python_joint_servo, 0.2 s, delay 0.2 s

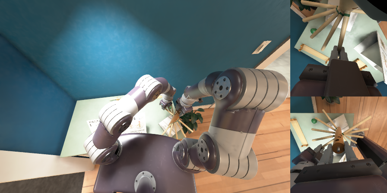R joints 4 -4 34 121 -1 28 -116, 323 -208 325, 1 -1 -100, -92 -40 -1, 37. L joints -42 42 26 72 0 39 -92, 406 -123 221, -1 0 -100, -73 69 0, 11. Torso joints 808. Base. Camera 14 4 933, 57 4 -82, 8 -100 0
right.servo_j([0.064, -0.070, 0.597, 2.113, -0.015, 0.488, -2.030])
right.gripper.move(0.037)
left.servo_j([-0.730, 0.740, 0.460, 1.259, 0.008, 0.684, -1.606])
left.gripper.move(0.011)
torso.move(0.808)
base.move(0.000, 0.000, 0.000)

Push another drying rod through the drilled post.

right.servo_j([0.066, -0.070, 0.596, 2.112, -0.013, 0.490, -2.043])
right.gripper.move(0.052)
left.servo_j([-0.730, 0.741, 0.460, 1.259, 0.008, 0.686, -1.605])
left.gripper.move(0.026)
